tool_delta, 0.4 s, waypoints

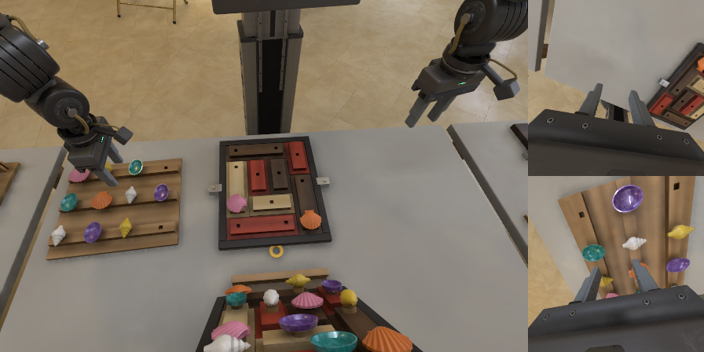R -348 525 355, 1 100 0, 11 0 -99, 55. L 344 413 419, 0 100 0, -95 0 -32, 47. Camera 1393, 1 84 54, 100 -1 0

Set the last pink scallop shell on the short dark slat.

R380461512501499499500 L500500500
